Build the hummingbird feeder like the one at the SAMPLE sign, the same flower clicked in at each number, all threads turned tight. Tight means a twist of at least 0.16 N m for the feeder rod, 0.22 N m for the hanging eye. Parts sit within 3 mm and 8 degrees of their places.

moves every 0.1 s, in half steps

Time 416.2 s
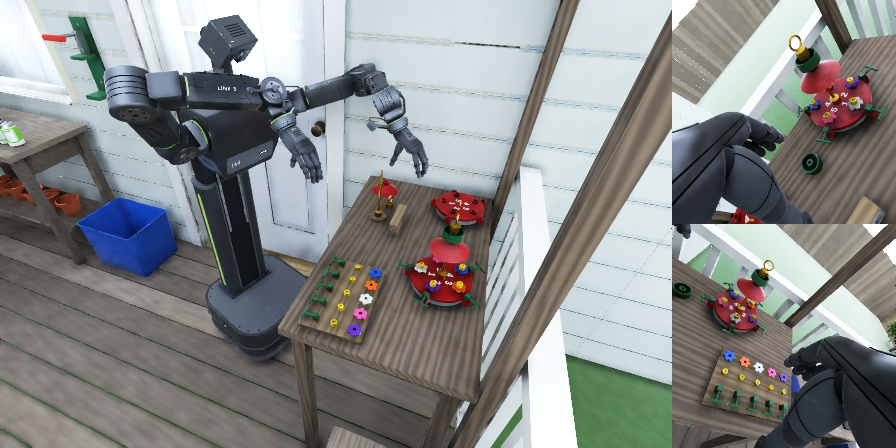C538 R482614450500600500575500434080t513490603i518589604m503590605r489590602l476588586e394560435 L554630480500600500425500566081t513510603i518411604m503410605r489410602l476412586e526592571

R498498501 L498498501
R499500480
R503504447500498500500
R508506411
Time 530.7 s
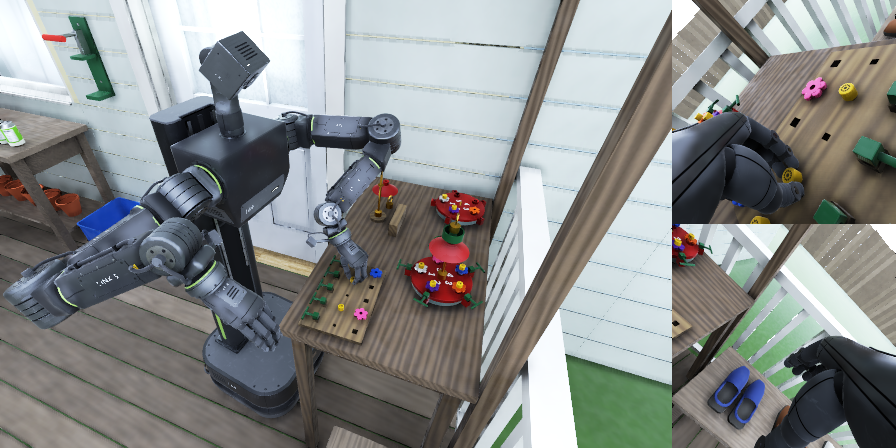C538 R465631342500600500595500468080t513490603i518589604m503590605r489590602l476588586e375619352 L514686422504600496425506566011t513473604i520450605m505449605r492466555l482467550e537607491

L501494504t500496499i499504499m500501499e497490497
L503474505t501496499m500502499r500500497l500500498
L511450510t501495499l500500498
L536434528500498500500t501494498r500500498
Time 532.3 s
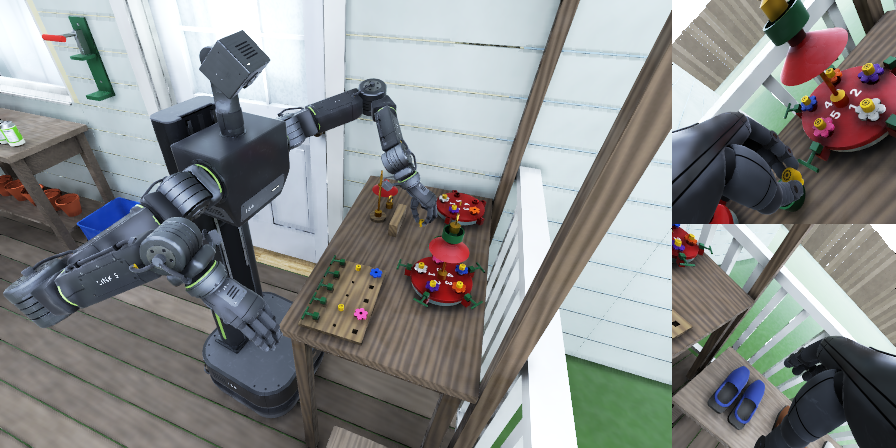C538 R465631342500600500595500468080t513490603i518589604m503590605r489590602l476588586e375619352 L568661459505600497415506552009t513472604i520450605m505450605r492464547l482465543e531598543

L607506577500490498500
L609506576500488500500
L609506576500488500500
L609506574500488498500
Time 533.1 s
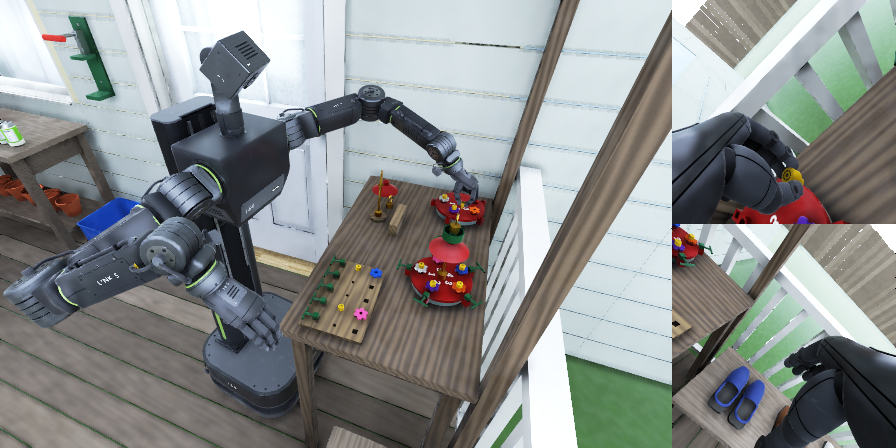C538 R465631342500600500595500468080t513490603i518589604m503590605r489590602l476588586e375619352 L608664486505600497409505541009t513472604i520450605m505450605r492464547l482465543e530604547

L604508569500490498500
L579520555501492498500
L550532535501494498500
L522528515
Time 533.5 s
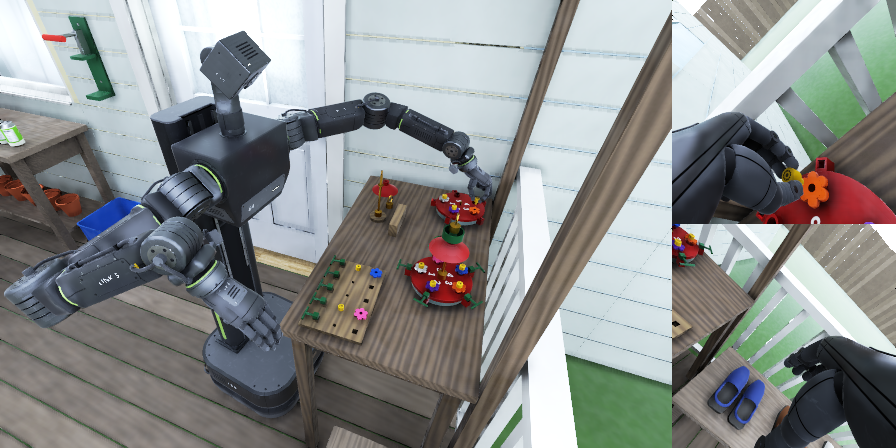C538 R465631342500600500595500468080t513490603i518589604m503590605r489590602l476588586e375619352 L622668495505600498407505537009t513472604i520450605m505450605r492464547l482465543e534609542

hold
hold
hold
hold
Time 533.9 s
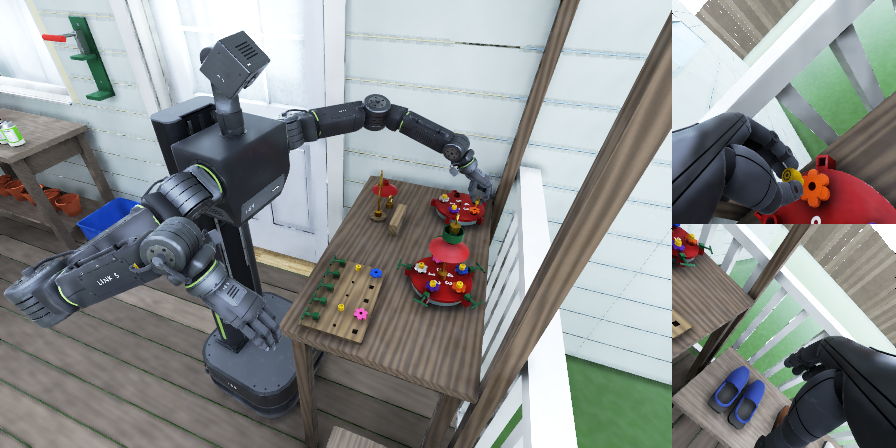C538 R465631342500600500595500468080t513490603i518589604m503590605r489590602l476588586e375619352 L622669495506600498407506537009t513472604i520450605m505450605r492464547l482465543e534610541

hold
hold
hold
L498498499
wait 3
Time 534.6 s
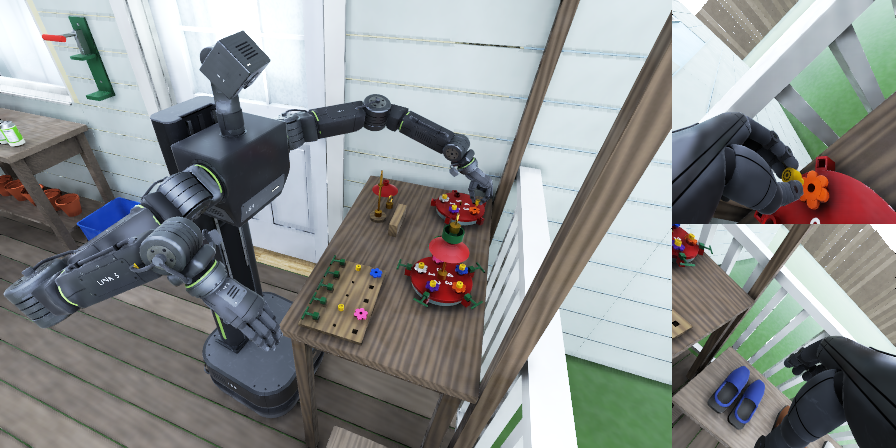C538 R465631342500600500595500468080t513490603i518589604m503590605r489590602l476588586e375619352 L622669495506600498407506537009t513472604i520450605m505450605r492464547l482465543e534610540

L496510501500500498500
L494520499499500496500
L494524499
L496520499
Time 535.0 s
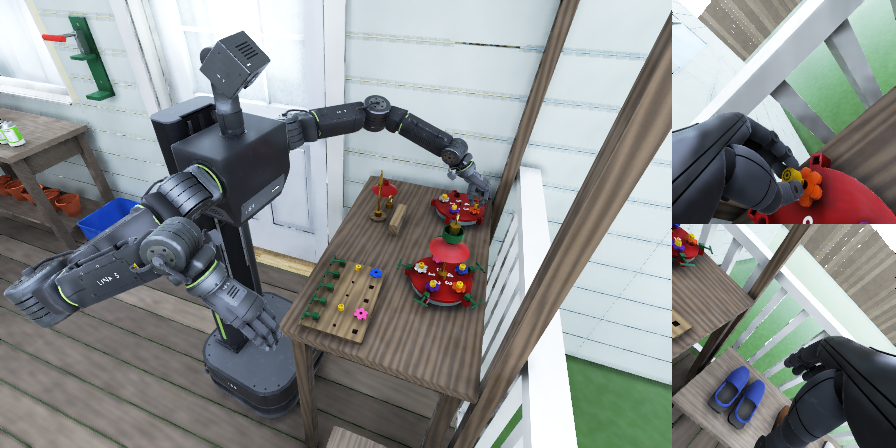C538 R465631342500600500595500468080t513490603i518589604m503590605r489590602l476588586e375619352 L622672495507600498407508537009t513472604i520450605m505450605r492464547l482465543e534611541

L496512501500500498500
hold
hold
hold
hold
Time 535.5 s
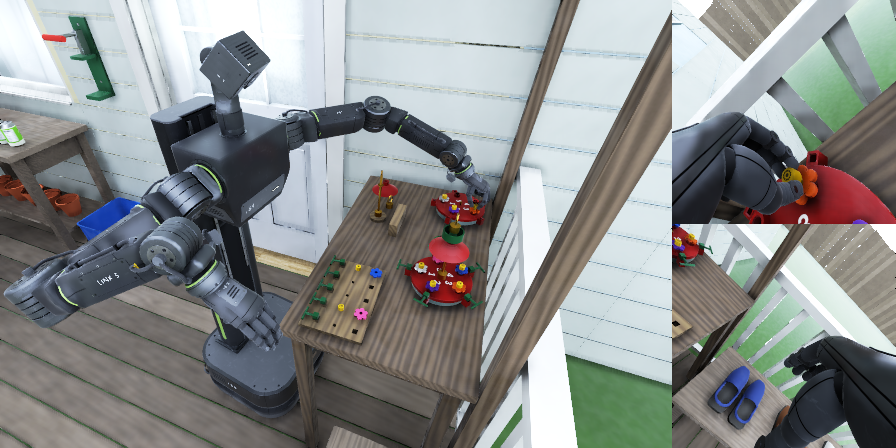C538 R465631342500600500595500468080t513490603i518589604m503590605r489590602l476588586e375619352 L621673495508600497407508537009t513472604i520450605m505450605r492464547l482465543e534611541

hold
L498508500
L498514500
L498512500
hold
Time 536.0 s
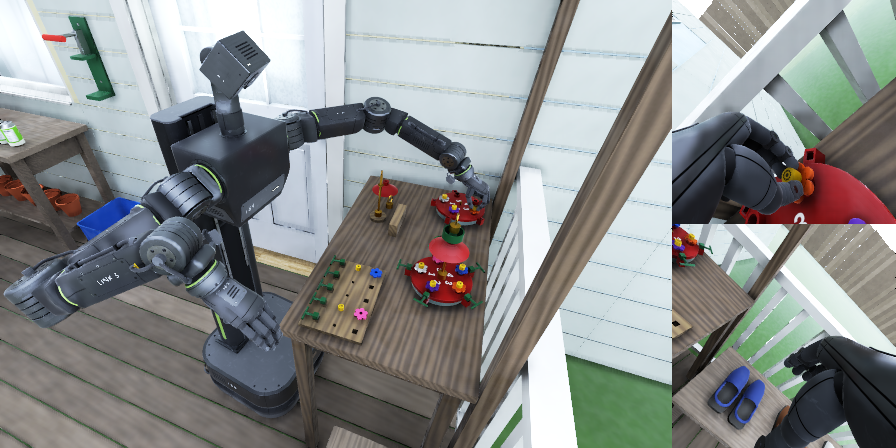C538 R465631342500600500595500468080t513490603i518589604m503590605r489590602l476588586e375619352 L622675495508600497407508537009t513472604i520451605m505450605r492464547l482465543e534612541

hold
hold
Lt500494498i500504499m500502499r499499500
Lt500497500i500502500m500501500
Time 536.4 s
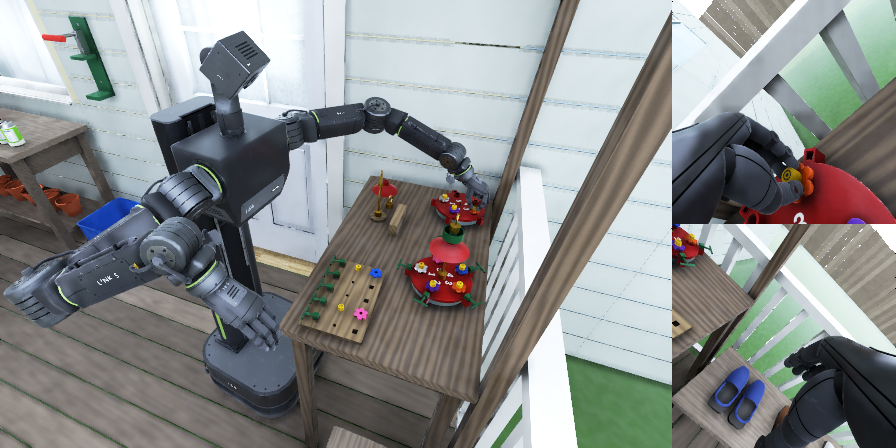C538 R465631342500600500595500468080t513490603i518589604m503590605r489590602l476588586e375619352 L621675495508600497407508537009t513472604i520450605m505450605r492464547l482465543e534612541

Lt501500500i499500500m500501500r500501500
Lt500501500i499499500m500499500r501501500
Lt500502500i500499500m500499500
Lt500503500i500498500m500498500
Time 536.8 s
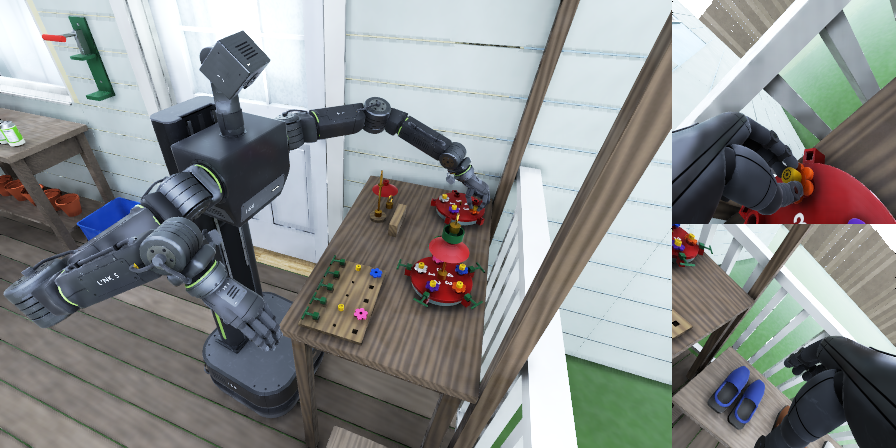C538 R465631342500600500595500468080t513490603i518589604m503590605r489590602l476588586e375619352 L622675495508600497407508537011t512472604i520449606m505448605r492465547l482465543e534612541

Lt500504500i500497499m500497499
Lt500511501i500491500m500491500r499500502l500502502
Lt500519500i500486500m500486500r499501503l500501502
Lt501522500i500488500r500502504l500502505
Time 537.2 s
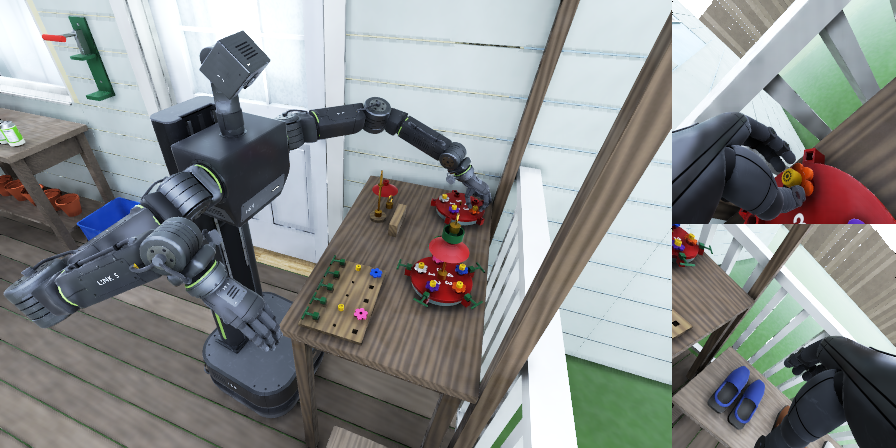C538 R465631342500600500595500468080t513490603i518589604m503590605r489590602l476588586e375619352 L621675495508600498407508537029t512481604i520439605m505439605r492465549l482466544e534612541

Lt500513500r500501505l500500503
Lt500501500l500500502
Lt500496500r500499503l501500501
Lr500500502l501501502
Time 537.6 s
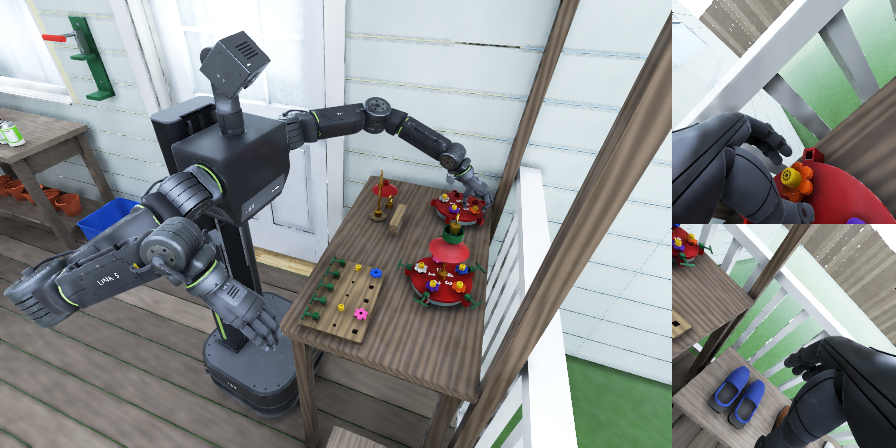C538 R465631342500600500595500468080t513490603i518589604m503590605r489590602l476588586e375619352 L621676495508600498407508537046t513491604i520433605m505433605r492466554l482467548e534612541

hold
L491484496
L478462487l500500501
L455452470500502500500e489468521
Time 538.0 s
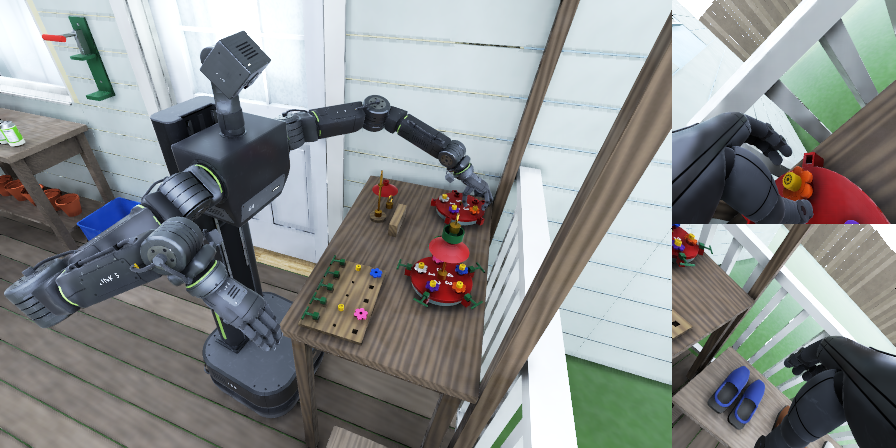C538 R465631342500600500595501468080t513490603i518589604m503590605r489590602l476588586e375619352 L619672493508600498407508537044t513490604i520433605m505433605r492466555l482467550e534611542

L426460450500502502500e484464527
L405472433500504502500e487468522
L395478425
L393482423500504502500
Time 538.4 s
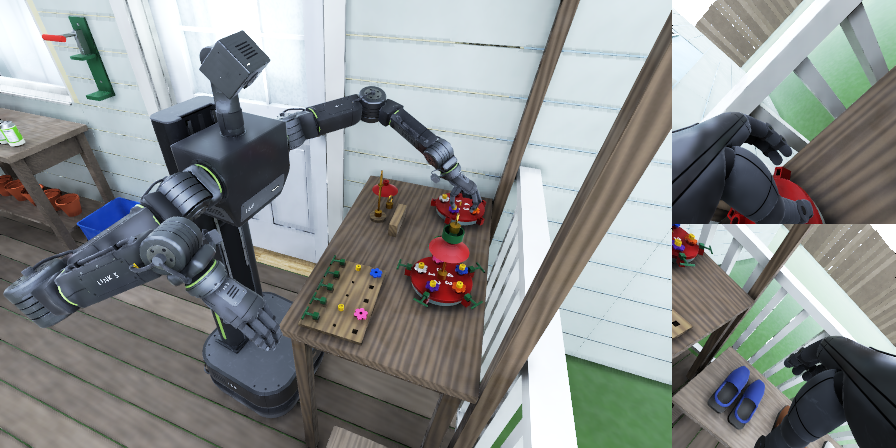C538 R465631342500600500595500468080t513490603i518589604m503590605r489590602l476588586e375619352 L603667481508600498408508538044t513489604i520433605m505433605r492466555l482467550e531605547

L393484423501504504500
L393482423499504504500
L393482423499504504500e506482482
L393482425499504504500
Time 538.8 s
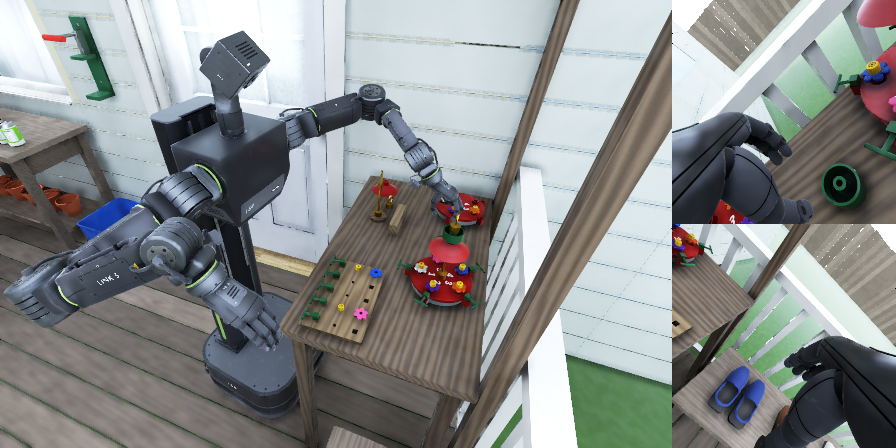C538 R465631342499600500595501468080t513490603i518589604m503590605r489590602l476588586e375619352 L584664468506600498409507540044t513489604i520433605m505433605r492466555l482467550e531603546

L393482425501504504500
L391486424501506504500
L391492424
L393500423500504502500e522484437
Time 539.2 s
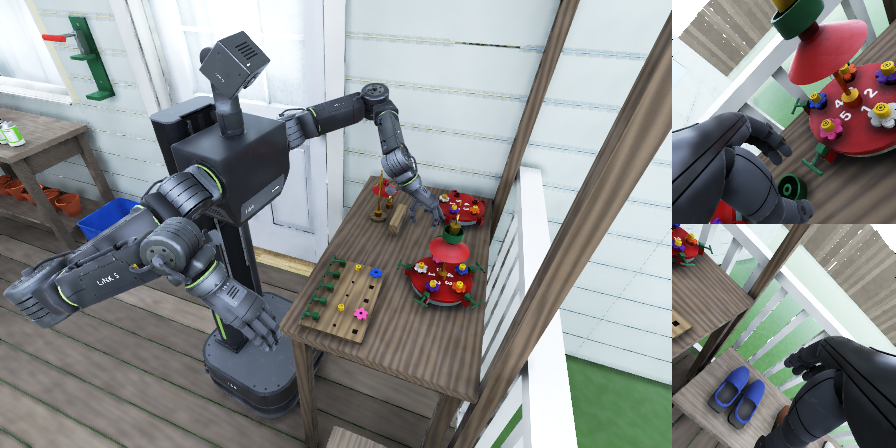C538 R465631342500600500595500468080t513490603i518589604m503590605r489590602l476588586e375619352 L565661454505600498410505543044t513489604i520433605m505433605r492466555l482467550e533600540

L393508425500504502500e522484422
L397522426500504502500e523492416
L401542432499504504500e521508410
L406556435499504504500
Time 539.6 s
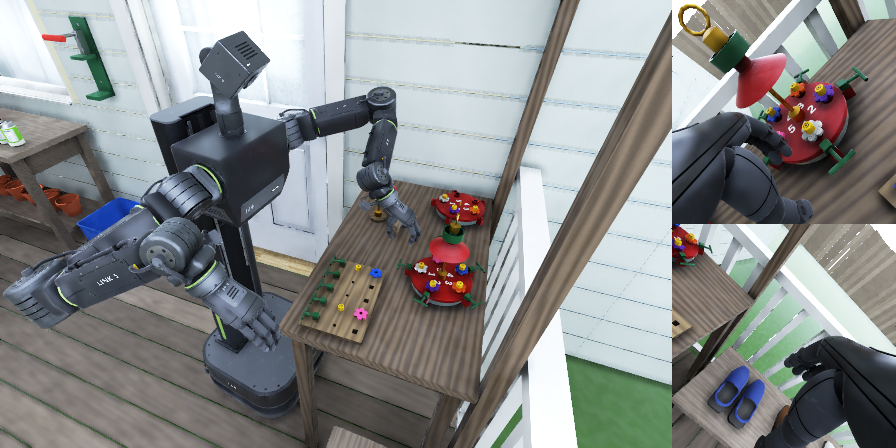C538 R465631342500600500595500468080t513490603i518589604m503590605r489590602l476588586e375619352 L547667440504600498411504545044t513489604i520433605m505433605r492466555l482467550e537599525

L408564436e516530397
L418560442500504502500e507516395
L431552453e500510407
L454538470e496508435
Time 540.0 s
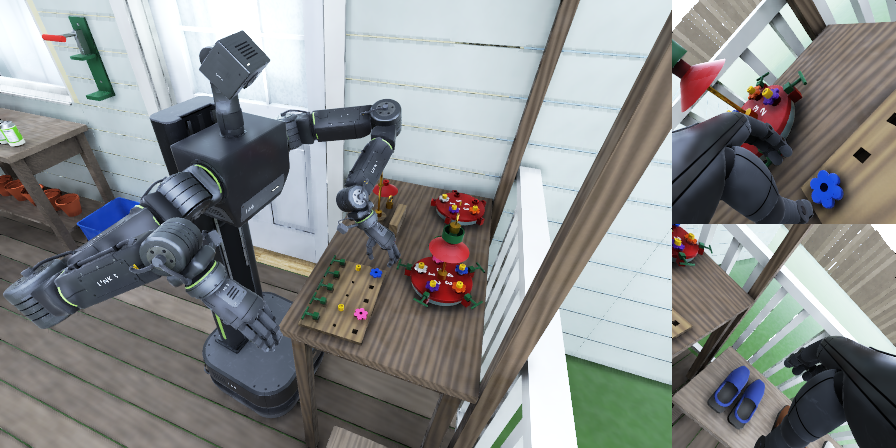C538 R465631342500600500595501468080t513490603i518589604m503590605r489590602l476588586e375619352 L533677430503600499411503546044t513489604i520433605m505433605r492466555l482467550e539602507

L476518485
L491506498
hold
hold
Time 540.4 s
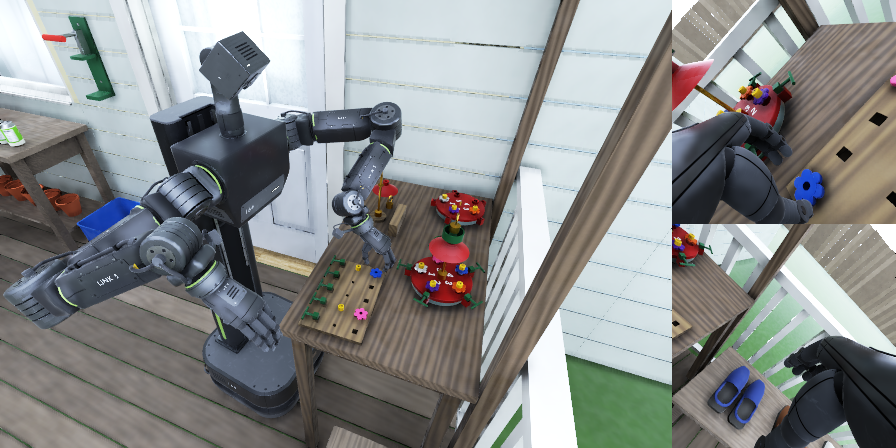C538 R465631342500600500595500468080t513490603i518589604m503590605r489590602l476588586e375619352 L531679429503600499411503546044t513489604i520433605m505433605r492466555l482467550e539603503

hold
hold
hold
L501498504
hold
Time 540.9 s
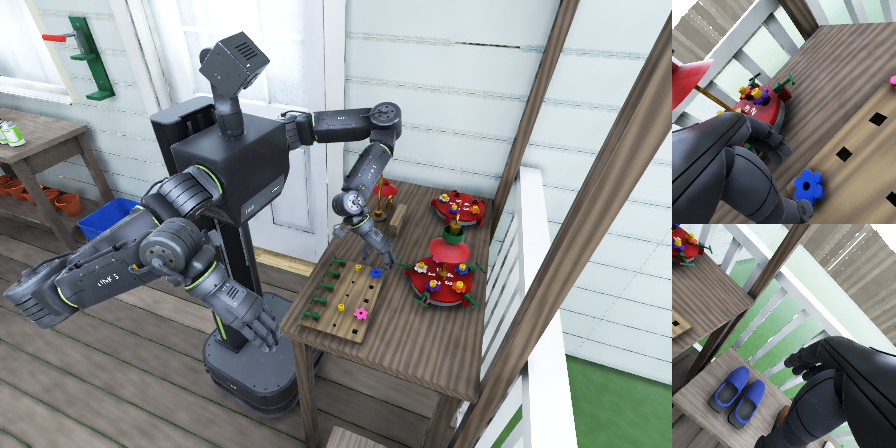C538 R465631342500600500595500468080t513490603i518589604m503590605r489590602l476588586e375619352 L531679429503600499411503546044t513489604i520433605m505433605r492466555l482467550e539603503

hold
hold
L500516502
L500534502498502500500
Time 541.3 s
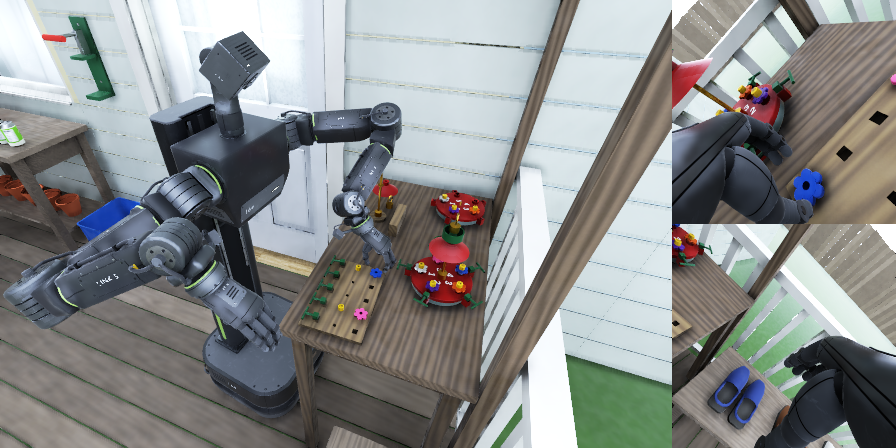C538 R464631342500600500595500468080t513490603i518589604m503590605r489590602l476588586e375619352 L531680429503600499412503546044t513489604i520433605m505433605r492466555l482467550e539604503

L501546504
L501542504
L499528504
hold
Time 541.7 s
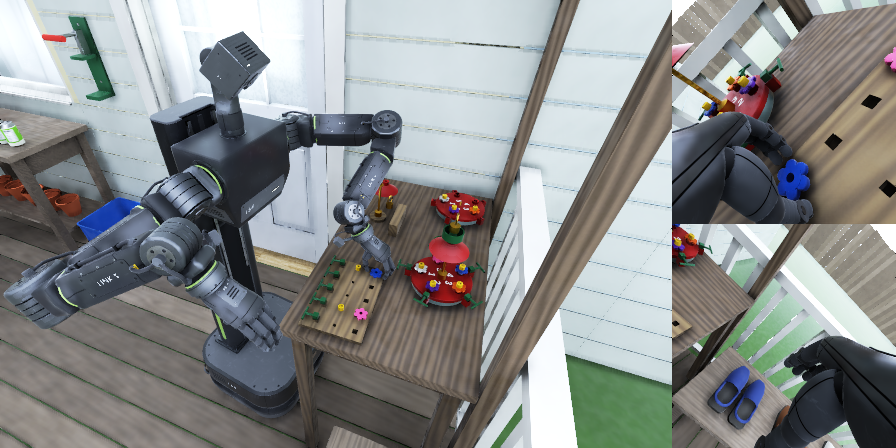C538 R465631342500600500595500468080t513490603i518589604m503590605r489590602l476588586e375619352 L531687429502600498412503547044t513489604i520433605m505433605r492466555l482467550e539609502

hold
hold
Lt500500501
Lt500497500i500502500m500502500
Lt500492500i500508500m500508500
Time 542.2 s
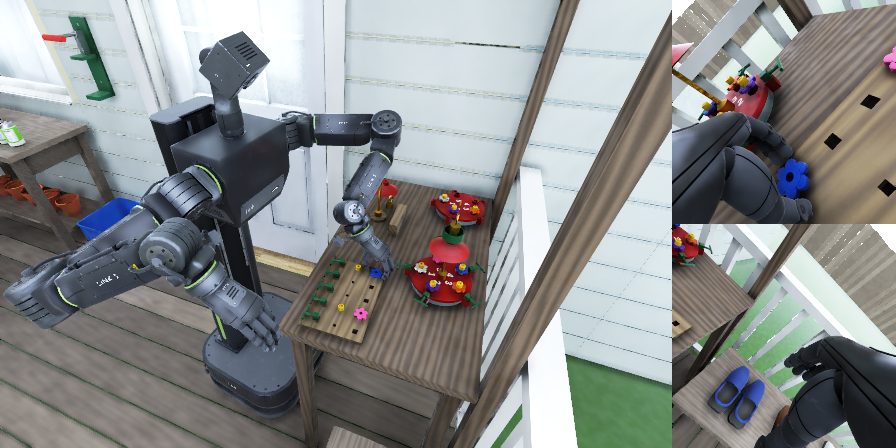C538 R464631342500600500595500468080t513490603i518589604m503590605r489590602l476588586e375619352 L531687429502600498412503547042t513488604i520434605m505434605r492466555l482467550e539609502

Lt500498500i500501500m500500501
Lt500493500i500502500m500501500r500500499l500500499
Lt501487498i500504499m500503499r500500497l500500498
Lt501486498m500505498l501500498
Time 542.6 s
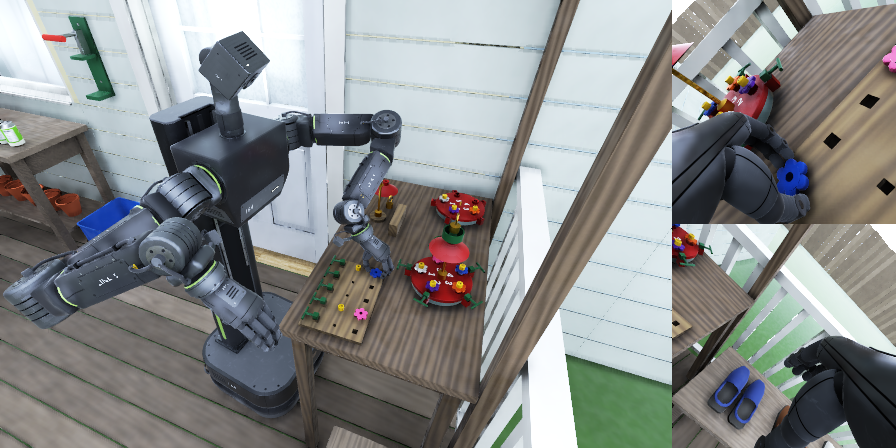C538 R464631342500600500595500468080t513490603i518589604m503590605r489590602l476588586e375619352 L531687429502600498412503547032t513483604i520438605m505438605r492466554l482467549e539609502

Lt501488498i500505499m500505499r500500497l501499498
L500502502l501499498
L500498502r500500498l500500498
L500474502i499505499r500500498l500500498e498478499
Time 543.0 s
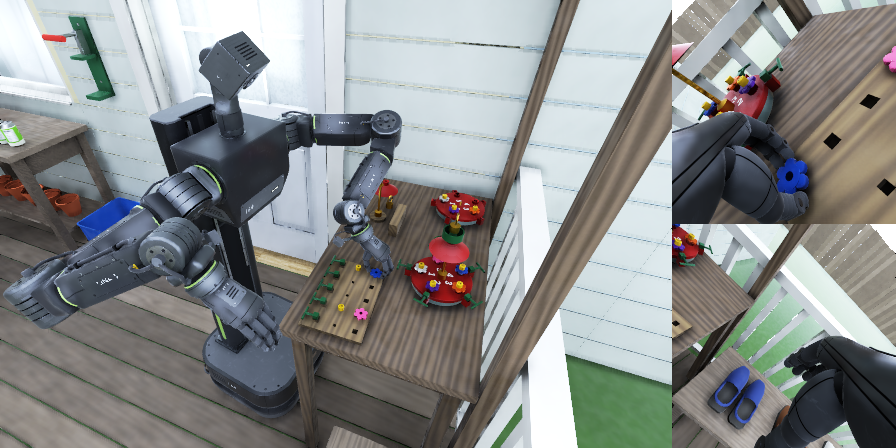C538 R464631342500600500595500468080t513490603i518589604m503590605r489590602l476588586e375619352 L531687429502600498412503547031t513482604i520438605m505439605r492466551l482467546e539609502

L506448507500498498500m500504499r500500498l500500498
L529432528500490498500t501492499i499505500r500500498
L558436554500482500500t500494499i500504500m500503500r500499498l500499498
L585452576500474500500t500492499e497472587
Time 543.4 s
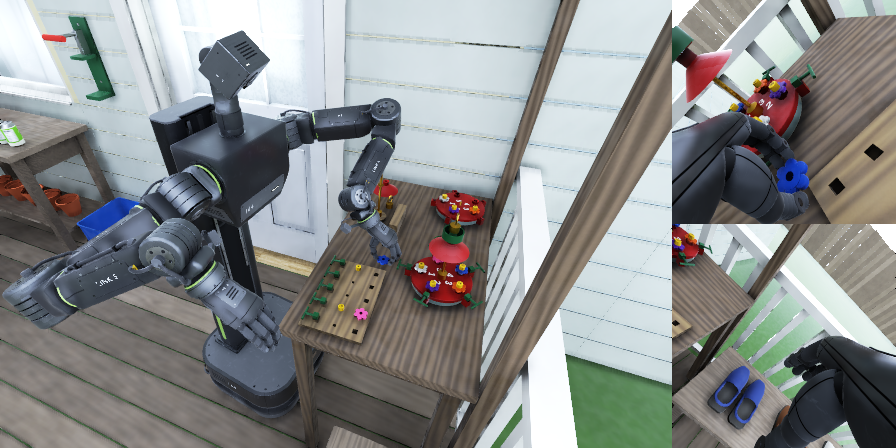C538 R464631342500600500595500468080t513490603i518589604m503590605r489590602l476588586e375619352 L538676435503600498409503541031t513482604i520438605m505438605r492466548l482466544e539602509

L600468587500470500500t501491498i500505499m500504499e493482588
L604482590500468500500t501490498i499506499r499499499l500499499e490492585
L605488592500468500500e487498580
L605488592502468500500r500499499e485500574
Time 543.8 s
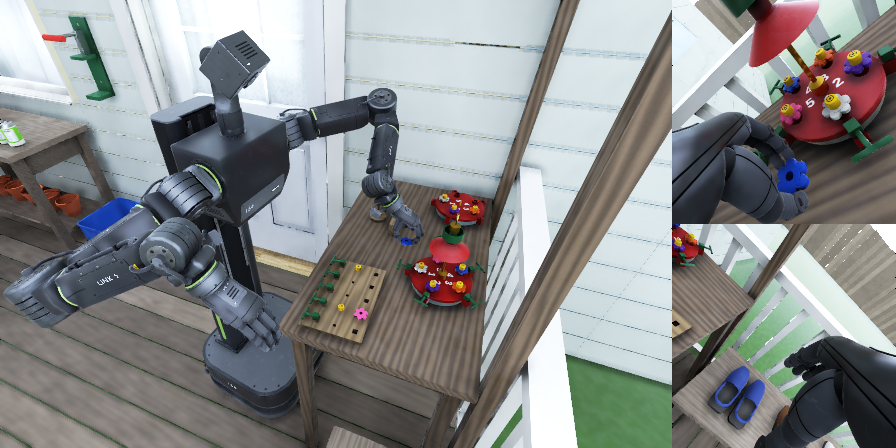C538 R465631342500600500595500468080t513490603i518589604m503590605r489590602l476588586e375619352 L557672451503600498403503522031t513482604i520439605m505439605r491465547l482465543e538600525

L603490592502468500500r500499499e485504563
L605488592500468500500e485504555
L605490592500468500500e485506549
L605490592500468498500e488506536
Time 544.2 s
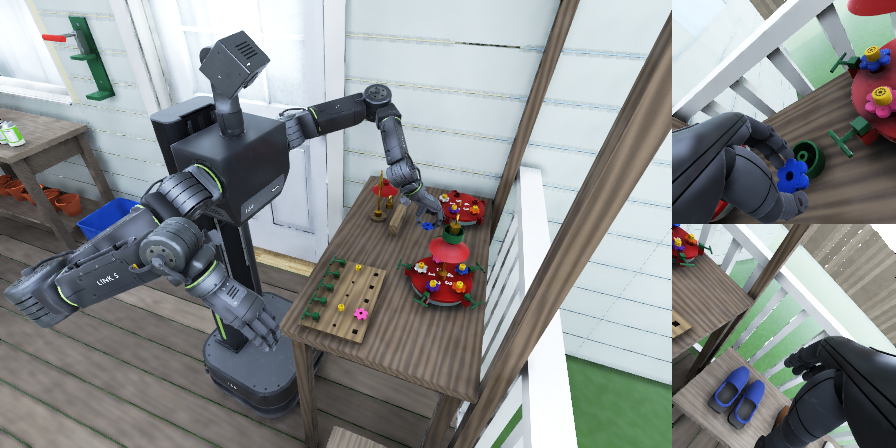C538 R465631342500600500595500468080t513490603i518589604m503590605r489590602l476588586e375619352 L576671467502600499400502502031t513482604i520439605m505439605r492464547l482465542e535600537

L605490592501466498500e490504527
L605488592501468498500
L605488592501468498500
L605490592501468498500
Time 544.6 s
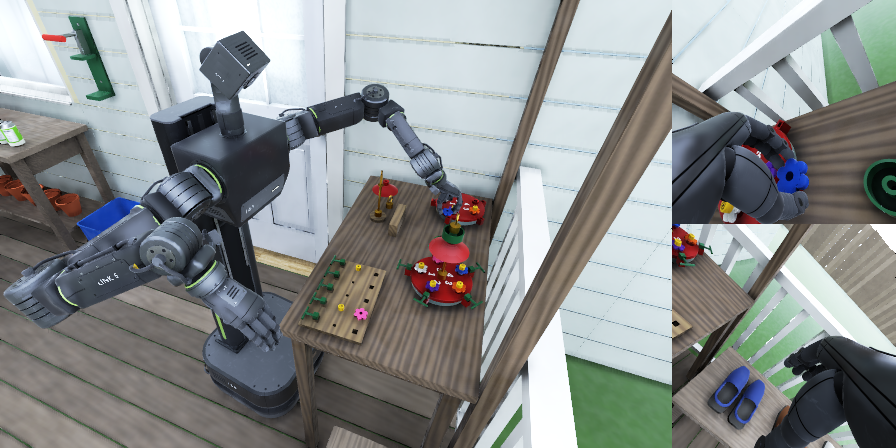C538 R465631342500600500595500468080t513490603i518589604m503590605r489590602l476588586e375619352 L595669483502600500402502482031t513482604i520439605m505439605r492464547l482465542e533602541

L604490590500468498500
L604488590500468498500
L604490590502468500500
L604488588501468498500
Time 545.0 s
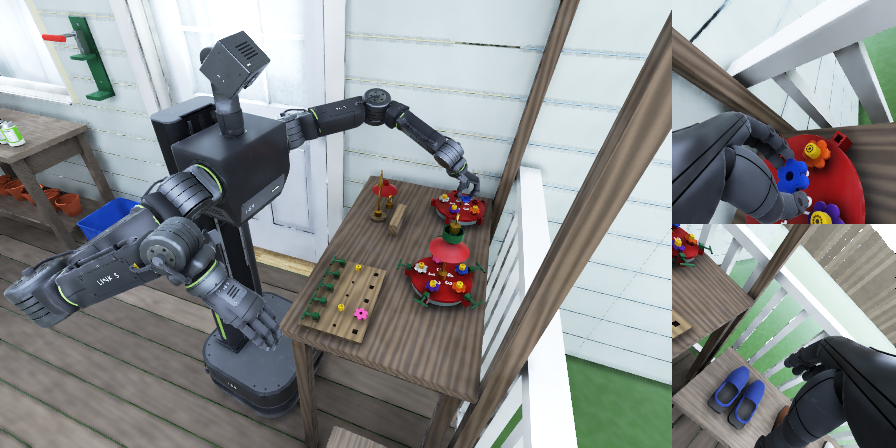C538 R465631342500600500595500468080t513490603i518589604m503590605r489590602l476588586e375619352 L615667500502600500407502463031t513482604i520439605m505439605r492464547l482465542e534605539

L599492583501468498500
L576508566501476498500
L550526543501484498500
L524524521
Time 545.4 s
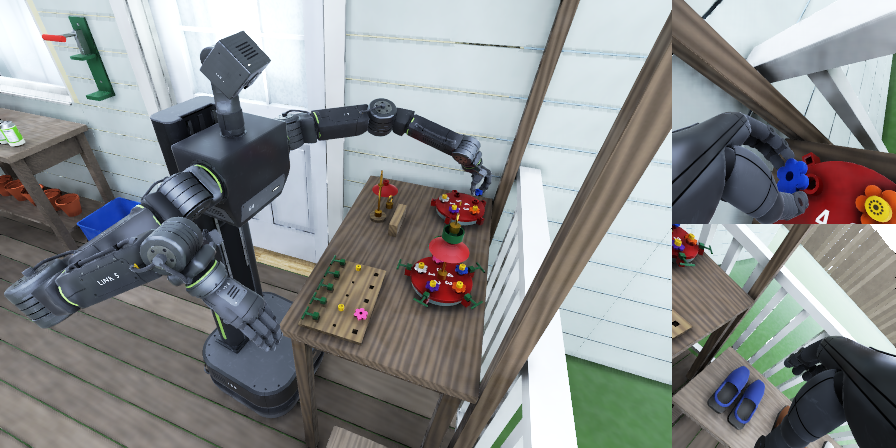C538 R465631342500600500595500468080t513490603i518589604m503590605r489590602l476588586e375619352 L628670511501600501413502450031t513482604i520439605m505439605r492464547l482465542e538610530

hold
L500502500t501492499i499505499
L498500499t501494499i500504499m500503499
Lr500500501l500500501
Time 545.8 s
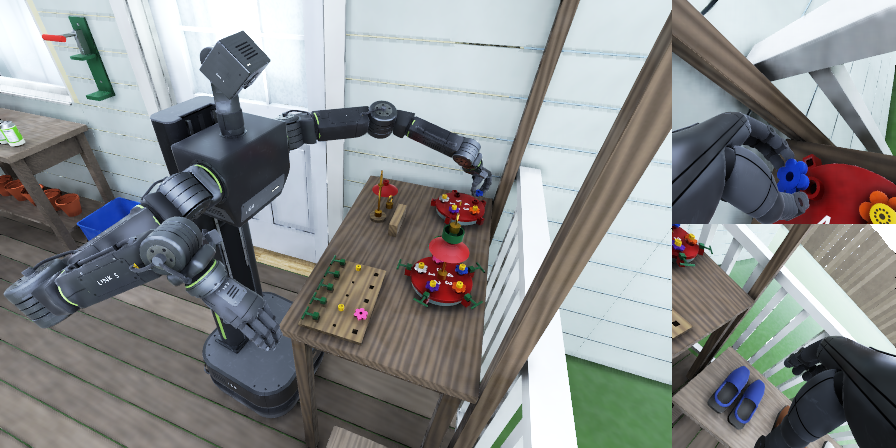C538 R465631342500600500595500468080t513490603i518589604m503590605r489590602l476588586e375619352 L628670511502600501414503450031t513483604i520439605m505439605r492464547l482465543e538611529

Lt501493499
hold
hold
L498500499
hold
